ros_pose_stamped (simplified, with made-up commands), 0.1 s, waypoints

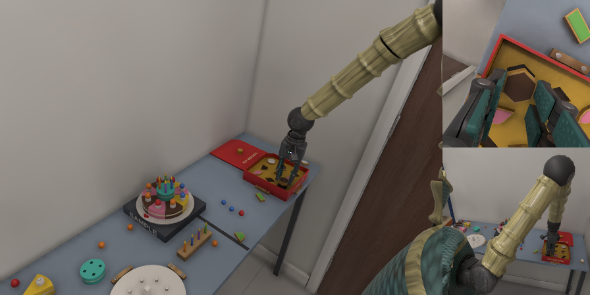R 559 -465 69, 0 0 -100, 97 23 0, 33. Base. Camera 224 387 714, 51 -67 -53, -75 -65 10
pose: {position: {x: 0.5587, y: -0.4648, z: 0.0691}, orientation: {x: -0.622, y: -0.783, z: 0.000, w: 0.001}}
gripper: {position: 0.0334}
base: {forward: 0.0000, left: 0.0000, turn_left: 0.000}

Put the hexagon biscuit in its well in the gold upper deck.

pose: {position: {x: 0.5587, y: -0.4653, z: 0.0580}, orientation: {x: -0.622, y: -0.783, z: 0.000, w: 0.001}}
gripper: {position: 0.0002}
base: {forward: 0.0000, left: 0.0001, turn_left: 0.000}
